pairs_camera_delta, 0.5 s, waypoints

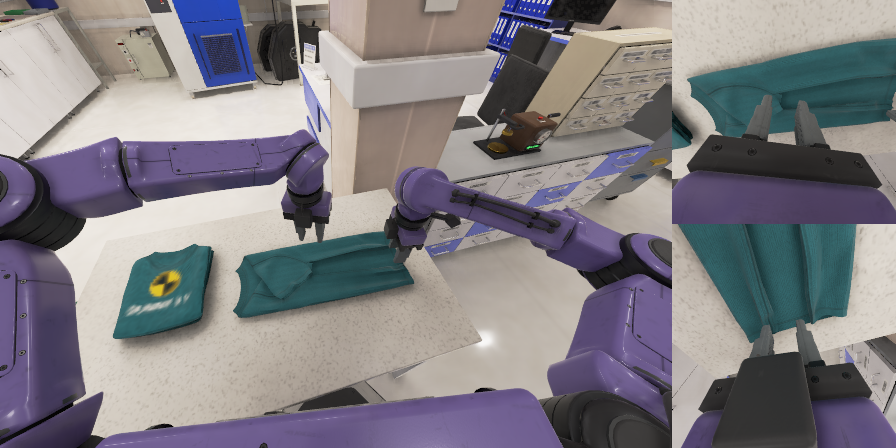R 157 69 573, 0 64 77, -11 -76 64, 34. L -59 25 539, 0 65 76, 99 11 -9, 34. Base. Head -5 50. Camera 540, 0 -64 -77

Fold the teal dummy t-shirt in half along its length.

R: position x=+3 y=+12 z=-36 rotation rx=+0.0 ry=+23.1 rz=+28.1 | L: position x=+103 y=-25 z=+37 rotation rx=+2.4 ry=-9.0 rz=-11.0 | base forward=+0 left=+0 turn_left=+0.0 | head pan=-0.1 tilt=+0.0
